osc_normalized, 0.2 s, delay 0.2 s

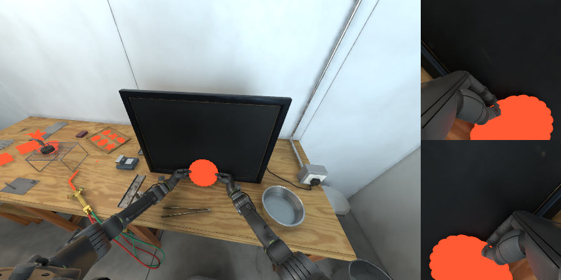R 585 42 859, 37 93 3, 89 -34 -32, 0, tips 12 34 104, 14 44 106, 4 43 106, -11 42 102, -23 40 91. L 580 197 858, 44 -90 3, -85 -40 33, 0, tips 14 -34 104, 18 -45 106, 4 -43 104, -10 -42 102, -23 -39 91. Base. Head 9 41. Camera 136 14 1502, 74 11 -66, 15 -99 0

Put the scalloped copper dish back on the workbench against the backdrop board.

[0.001, 0.000, -0.003, 0.000, 0.000, 0.000, 1.00, 0.000, 0.000, 0.000, 0.000, 0.000, 0.000, 0.000, 0.000, 0.000, 0.000, 0.000, 0.000, 0.000, 0.000, 0.000, 0.000, 0.000, 0.000, 0.000, 0.000, 0.000, 1.00, 0.000, 0.000, 0.000, 0.000, 0.000, 0.000, 0.000, 0.000, 0.000, 0.000, 0.000, 0.000, 0.000, 0.000, 0.000, 0.000, 0.000, 0.000, 0.000, 0.000]
